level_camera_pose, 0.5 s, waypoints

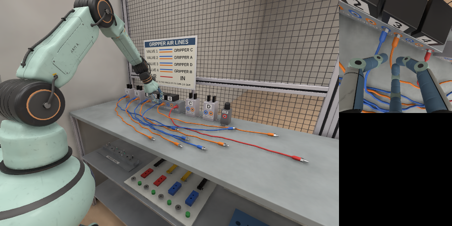R -79 279 1000, 34 89 30, 72 -5 -69, 14, tips 0 -26 147, 8 5 147, -8 5 146. Base. Camera 366, -1 34 94, 100 2 0
R480570500534589530572495431014t500500500i500500500m500500500 B500500500

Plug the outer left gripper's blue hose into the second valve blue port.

R465553481533590530572496431015i501500500m499500501
